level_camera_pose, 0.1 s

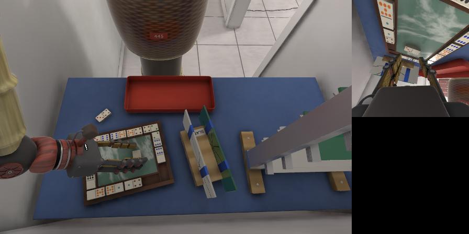R -103 545 126, 66 73 18, -48 23 85, 53. Base. Camera 1374, 3 91 41, 100 -4 0
R474636281566573518452523585053 B500500500

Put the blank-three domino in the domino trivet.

R475636282554583515433531568040
